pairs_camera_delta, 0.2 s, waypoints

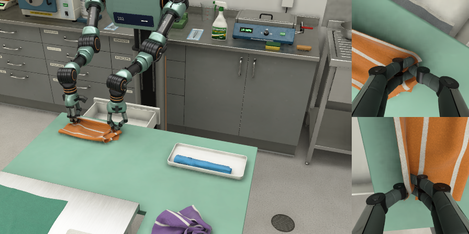R -484 13 1815, 6 87 48, -28 48 -83, 0, tips 0 -4 145, 12 1 146, -12 3 148. L -281 47 1765, -9 84 53, 99 -1 17, 0, tips 0 6 142, 12 -2 146, -12 0 144. Base. Camera 1884, 1 -84 -55

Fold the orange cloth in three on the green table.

R: position x=+0 y=+1 z=+0 rotation rx=-0.8 ry=-0.2 rz=+0.1 thumb thumb_x=+0 thumb_y=+24 thumb_z=-15 index index_x=+0 index_y=-18 index_z=-11 middle middle_x=+0 middle_y=-23 middle_z=-13 | L: position x=+0 y=+0 z=+0 rotation rx=-0.4 ry=-0.3 rz=+0.6 grip=+35 thumb thumb_x=+0 thumb_y=+24 thumb_z=+4 index index_x=+0 index_y=-28 index_z=+1 middle middle_x=+0 middle_y=-23 middle_z=+3 | base forward=-1 left=+0 turn_left=+0.0
